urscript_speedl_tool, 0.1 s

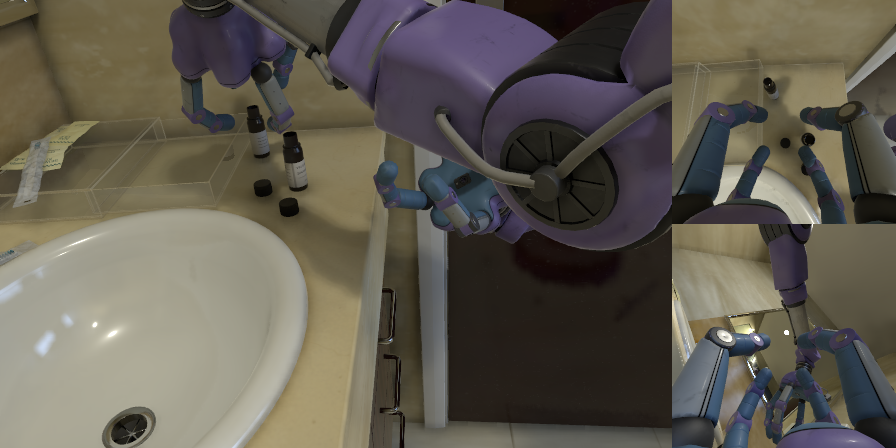R 66 252 533, -52 -64 -56, -19 -55 81, 60, tips 0 -40 179, 40 0 179, 0 40 179, -40 0 178. L -137 224 698, -1 80 60, 80 -36 49, 70, tips 0 44 179, 45 0 179, 0 -45 179, -45 0 179. Camera 1161, -6 53 85, 99 11 0

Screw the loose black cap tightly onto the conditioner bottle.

speedl(in_tool([0.000, 0.000, 0.000, 0.00, 0.00, 0.00]), a=5) # right
rq_move(176) # right
set_thumb([0.000, 0.000, 0.000]) # right
set_index([0.000, 0.000, 0.000]) # right
set_middle([0.000, 0.000, 0.000]) # right
set_ring([0.000, 0.000, 0.000]) # right
speedl(in_tool([0.152, 0.071, 0.139, 0.10, 0.17, -0.47]), a=5) # left
rq_move(164) # left
set_thumb([0.000, 0.000, 0.000]) # left
set_index([0.000, 0.000, 0.000]) # left
set_middle([0.000, 0.000, 0.000]) # left
set_ring([0.000, 0.000, 0.000]) # left
